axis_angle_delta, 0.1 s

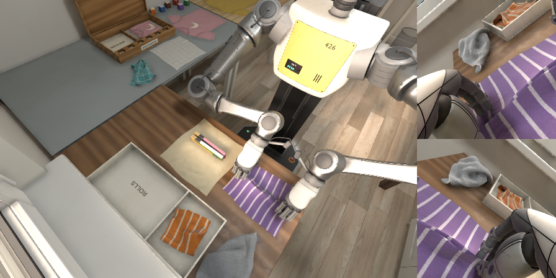R 543 46 38, 2 0 -100, 100 0 2, 0, tips 18 46 132, 25 62 135, 6 63 135, -11 57 131. L 538 230 16, 2 0 -100, -100 0 -2, 49, tips 13 -18 134, 25 -83 135, 7 -84 135, -11 -84 131. Base. Camera 921 121 774, -46 -32 -83, -64 77 6

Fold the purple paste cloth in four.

right position: 0.0 0.0 0.0; gripper: 0.0; thumb: 0.1 1.5 -0.6; index: -0.2 -1.2 -0.5; middle: 0.0 -0.7 -0.3; ring: 0.0 0.0 0.0
left position: 0.0 0.0 -0.3; rotation: -0.05 -0.97 0.23 0.3; gripper: 4.1; thumb: 0.1 -0.9 -0.1; index: -0.1 0.4 0.0; middle: 0.0 0.1 0.0; ring: 0.0 0.5 0.0
base: 0.0 0.0 0.0
